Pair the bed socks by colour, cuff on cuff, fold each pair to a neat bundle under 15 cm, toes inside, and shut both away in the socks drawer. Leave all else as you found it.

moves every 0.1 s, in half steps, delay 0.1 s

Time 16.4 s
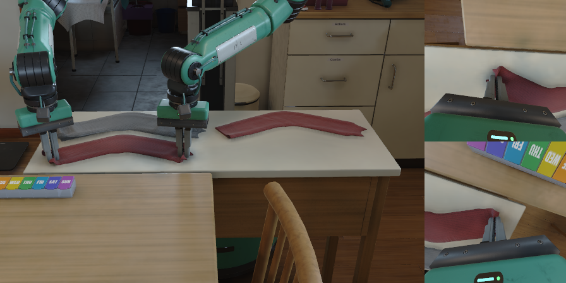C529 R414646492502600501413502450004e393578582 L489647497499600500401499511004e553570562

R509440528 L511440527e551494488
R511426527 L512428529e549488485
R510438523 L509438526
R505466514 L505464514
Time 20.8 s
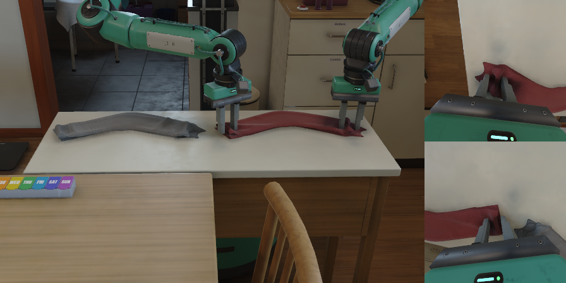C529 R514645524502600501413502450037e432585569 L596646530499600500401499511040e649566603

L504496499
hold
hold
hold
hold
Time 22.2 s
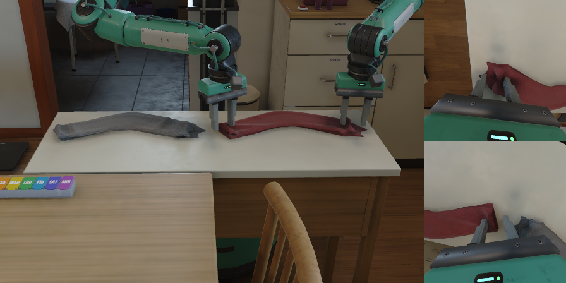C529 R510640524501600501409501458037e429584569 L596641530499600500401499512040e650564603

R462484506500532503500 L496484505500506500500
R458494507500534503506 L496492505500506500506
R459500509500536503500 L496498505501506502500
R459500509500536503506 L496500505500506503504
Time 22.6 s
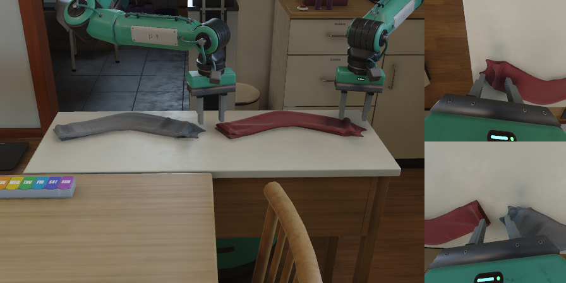C529 R503639525499600500402499480043e423586572 L596640531498600501401498516046e651563604

R458500507500536503500 L498500507498506501500
R458500507500536503505 L496500505500506500505
R457502510500536503500 L495500506500506500500
R460502508500534503506 L494500505501506502505
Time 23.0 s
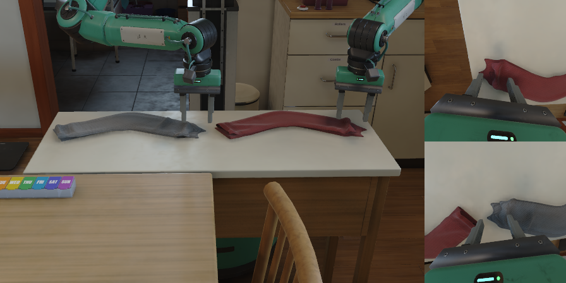C529 R493639527497600501401497511060e417589577 L595640532497600501402497521060e651563604

R469500506501526502500 L496500505
R480498503500516500500 L497500502500502500500
R488500504498508501500
R495500504
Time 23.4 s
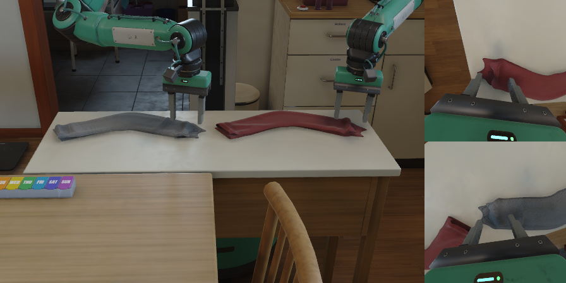C529 R489639527496600501403496522060e414590580 L595641532497600501403497523060e651563604

R498498501500500500500
hold
R498502501 L500500503
R500514503 L500512503
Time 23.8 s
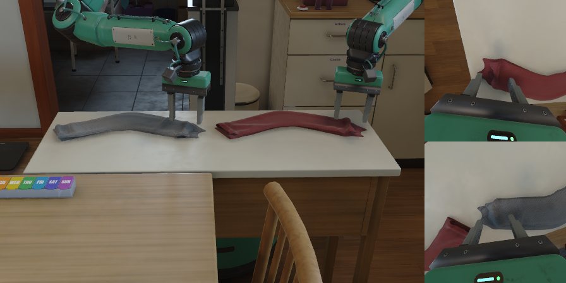C529 R489640527496600501403496522060e414590580 L595641532497600501403497523060e651563604

R500528507e501504502 L498528501
R499534508 L497534500500502500500
R496532505500500500492 L497532500500502500492
R494520505 L491518502
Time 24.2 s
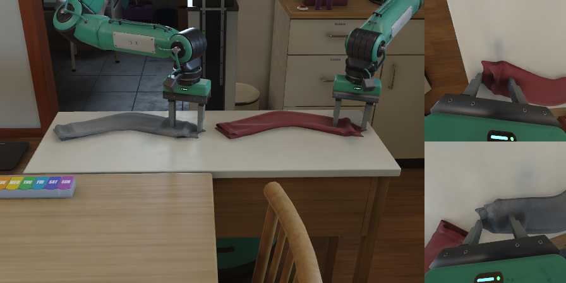C529 R489646528497600501402496522055e415591581 L595647532497600501403496524060e649566604

R486510505500500500490 L486510505500500500477
R481510505500500500490 L485510507
R479510506501500502490 L485510507499500498490
R478510507503500500490 L480510507499500498490
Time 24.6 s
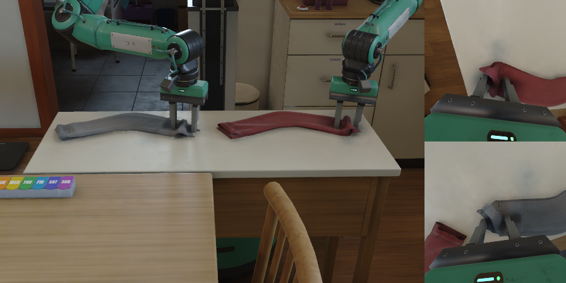C529 R486646529496600500402496522032e412591582 L592647532496600500403496524025e648567603

R479510506502500499490 L483510508502500499490
R482510506500500500490 L483510508502500499490
R486510505501500502490 L488510507502500499492
R489510506501500502490 L490510507500500500493
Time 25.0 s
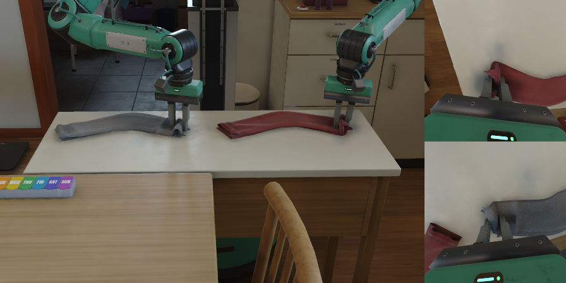C529 R483646529496600501403496522014e410591583 L589647533496600501403496524008e647568603

R492508503500500500493 L495508504500500500497
R487492503500500497500 L488494504500498497500
R480474503499498496497 L479474506e496492485
R468446501498496494500 L468446504499498496500
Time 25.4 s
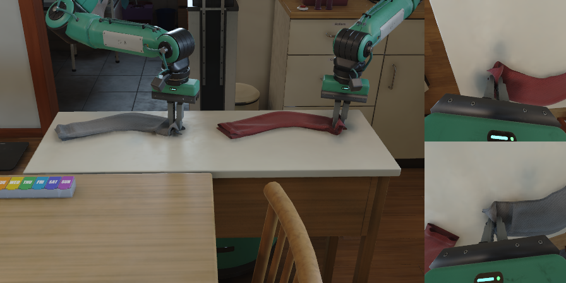C529 R480643529498600500402498521007e407590584 L586644533498600501403498522006e647568602

R462426504500496493500 L461424505498496494500
R462430504500496493500 L464430505498496494506
R471448502499496496500 L472446503499496496500
R486472501 L486470501500498497500
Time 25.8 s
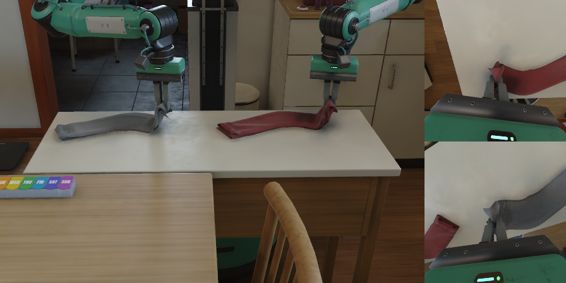C529 R473630530502600500402502518007e398585585 L579631534501600499402502520006e646565598

hold
hold
R500498503
hold
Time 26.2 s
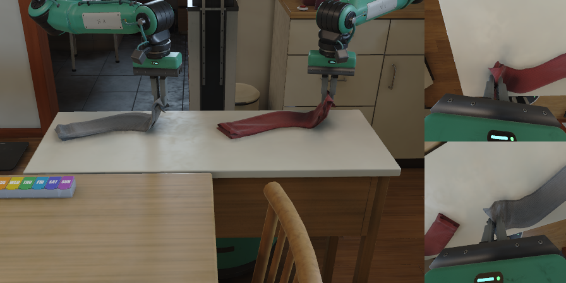C529 R473629530502600500402502518007e398585585 L579630533502600500402502520006e646565597

hold
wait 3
L498500501
hold
hold
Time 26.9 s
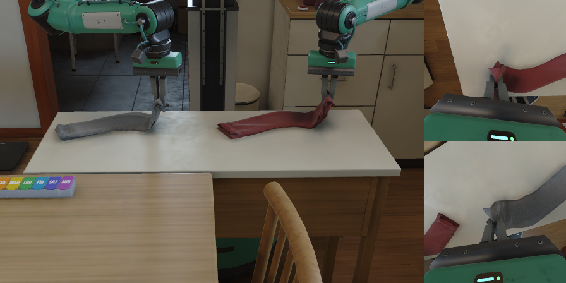C529 R473629530502600500402502518007e398585585 L579630533502600500402502520006e646565597

hold
R474488502500494493500 L475488504499494496500
R447478503499488486500 L446478506498488491500
R421470505498484481500e420462541 L420468508497484487500
R405468507499480478500 L408464508498480484500
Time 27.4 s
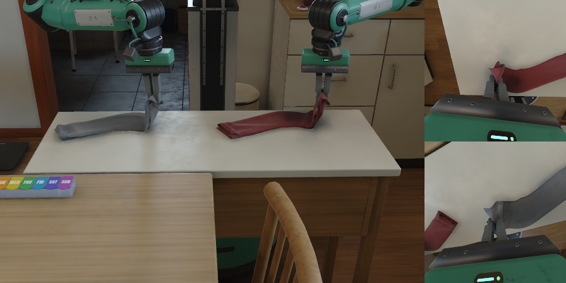C529 R466626530509600500401509512007e386580591 L572628534506600499401506514006e639568591

R405482507498478474500 L408482508499478483500
R415504507498480471500 L413504508500478480500
R422524507501480472500 L420522508500480480500e407524445
R426536506503480470500 L428536507500480480500e414500440
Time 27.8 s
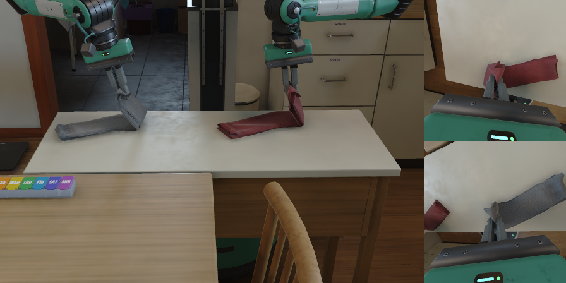C529 R444625531531595502405531495006e371572605 L549626536522597501403522496006e620574578

R436548506503484470500 L436550506501484482500e419486441
R446558506502488473500 L446556506502488483500e421500459
R456560506503490480500 L458558504502490486500e430518481
R469552506502492486504 L470554503500492490510
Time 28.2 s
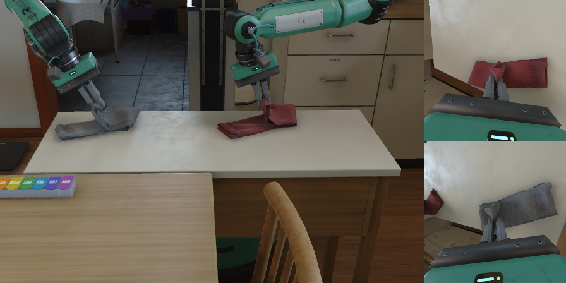C529 R432636532548587508414549487006e368572612 L538637536534594505407535487006e603574569

R485530504501496492500 L482532503499496496504
R497508502500498497519 L495508504500500500519
R502496503
R502492503 L504494502
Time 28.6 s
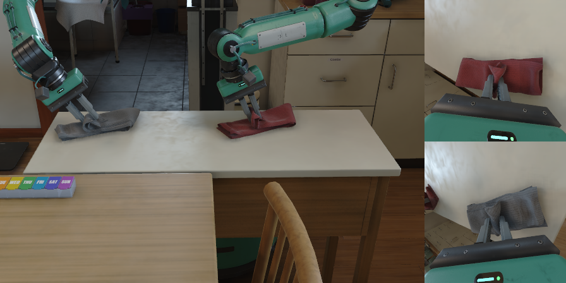C529 R429641532553584510417554485030e368574612 L534643537537593506409538485030e599576569

hold
hold
hold
hold
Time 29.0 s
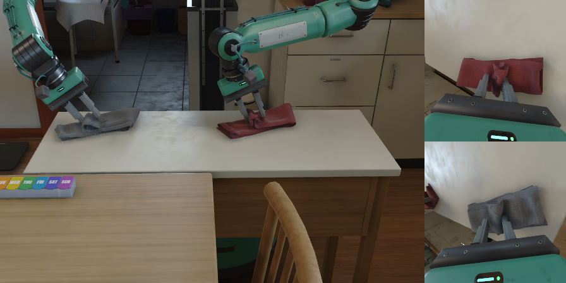C529 R428641532552585510417553485030e368574612 L535642537537593506409538485030e599576569

hold
R506496501 L504498502
hold
R504498502
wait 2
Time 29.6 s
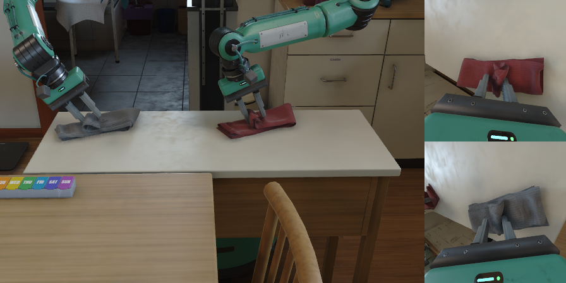C529 R429641532552585510417553485030e368574612 L535642537537593506409538485030e600576569

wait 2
R490476500498500501500 L493476500e495484486
R479456499498500504500 L487454500500500503500e498462474
R492454503497500512500 L500454507499498508500e522464486
R517466512496500521500 L521468514497498515500
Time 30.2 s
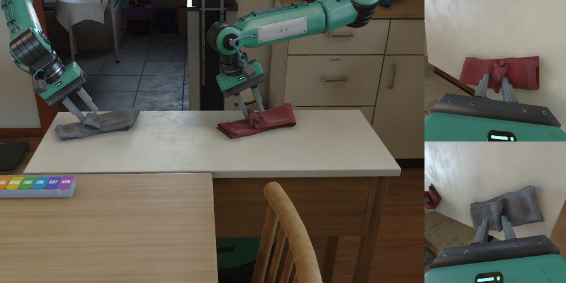C529 R426635532550586509415551485030e366570613 L533636536536593506408536485030e602570566

R540484520494498532500 L542488518495498524500
R555500523494498538506 L553506523495498526505
R560510522492498536500 L557514522495498526500
R555516523492498536509 L554516522495498526508
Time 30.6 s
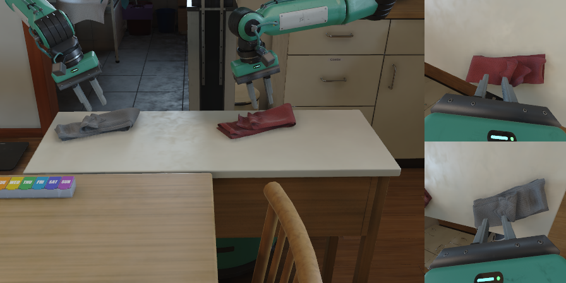C529 R437634536525597505405525481036e368571608 L544635541516599503403517482035e620570575

R555518523492498536500 L551518521495498526500
R555516523492498536505 L551516521495498526505
R547510519493498530500 L545512519497498522500
R534506514495498524500 L534510514498500517500
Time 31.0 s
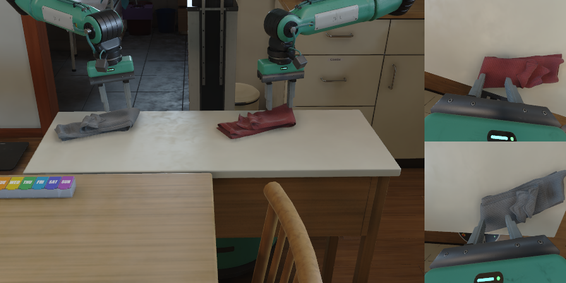C529 R448637541499600500402499480046e378578601 L554639545497600499402497480046e637569589

R516502508497498512500 L516506508
L504500502498500501500
hold
R500500503 L500498503
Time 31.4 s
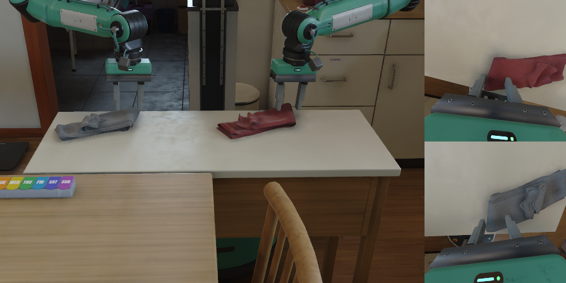C529 R450638541493600498403493479046e380580599 L556640546494600498402493481046e640569593

hold
hold
R500500503
hold
